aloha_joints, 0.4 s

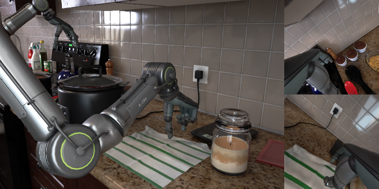R joints 17 20 100 18 -76 6, 666 -343 62, 4 0 -100, 100 4 4, 35, tips 18 19 148, 18 92 150, 8 52 88, -11 48 79, -25 47 71. L joints 34 52 98 48 -91 16, 688 496 307, 0 0 -100, -100 0 0, 114, tips 18 13 147, 25 -124 148, 5 -124 149, -15 -125 145, -33 -123 122. Torso joints 928. Camera 37 -846 403, 66 71 -26, 73 -68 0
[0.588, 0.902, 1.716, 0.837, -1.589, 0.273, 1.00, 0.018, 0.013, 0.147, 0.025, -0.124, 0.148, 0.005, -0.124, 0.149, -0.015, -0.125, 0.145, -0.033, -0.123, 0.122, 0.303, 0.350, 1.743, 0.312, -1.333, 0.109, 0.31, 0.018, 0.019, 0.148, 0.018, 0.092, 0.150, 0.008, 0.052, 0.088, -0.011, 0.048, 0.079, -0.025, 0.047, 0.071, 0.928]

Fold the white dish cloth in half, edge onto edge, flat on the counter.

[0.588, 0.902, 1.716, 0.838, -1.589, 0.273, 1.00, 0.018, 0.013, 0.147, 0.025, -0.124, 0.148, 0.005, -0.124, 0.149, -0.015, -0.125, 0.145, -0.033, -0.123, 0.122, 0.295, 0.249, 1.799, 0.240, -1.382, 0.065, 0.11, 0.018, 0.035, 0.148, 0.018, 0.074, 0.150, 0.008, 0.052, 0.088, -0.012, 0.048, 0.079, -0.025, 0.047, 0.071, 0.928]
